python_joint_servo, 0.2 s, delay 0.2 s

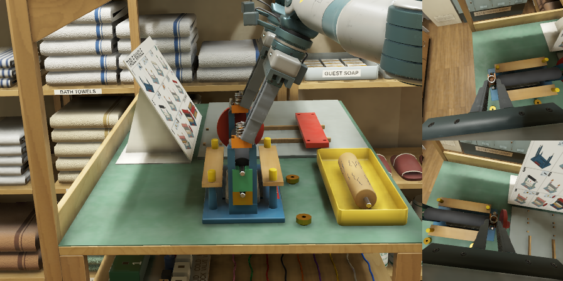R joints 93 30 -86 103 70 -85 69, 701 -111 177, 42 3 -91, 7 -100 0, 22. L joints 94 33 -88 107 70 -87 77, 685 138 178, 42 2 -91, 6 -100 0, 22. Torso joints 652. Base. Camera 639 1187 504, 11 -95 -31, -99 -10 -4
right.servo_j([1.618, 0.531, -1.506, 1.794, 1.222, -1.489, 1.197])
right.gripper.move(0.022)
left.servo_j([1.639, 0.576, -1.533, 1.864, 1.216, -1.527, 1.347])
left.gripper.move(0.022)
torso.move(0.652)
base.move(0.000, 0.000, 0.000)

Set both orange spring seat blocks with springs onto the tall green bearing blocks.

right.servo_j([1.593, 0.532, -1.516, 1.795, 1.197, -1.471, 1.201])
right.gripper.move(0.000)
left.servo_j([1.611, 0.578, -1.543, 1.866, 1.186, -1.510, 1.353])
left.gripper.move(0.000)
